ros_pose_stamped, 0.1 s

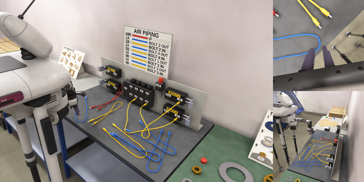R 476 181 936, 17 -12 -98, -56 -83 0, 23. Base. Camera -150 -853 1705, 69 57 -46, 65 -76 4
pose: {position: {x: 0.4755, y: 0.1811, z: 0.9357}, orientation: {x: 0.951, y: -0.292, z: 0.099, w: 0.030}}
gripper: {position: 0.0228}
base: {forward: 0.0000, left: 0.0000, turn_left: 0.000}

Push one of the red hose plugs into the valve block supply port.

pose: {position: {x: 0.4799, y: 0.1827, z: 0.9377}, orientation: {x: 0.943, y: -0.317, z: 0.099, w: 0.037}}
base: {forward: -0.0001, left: 0.0000, turn_left: 0.000}
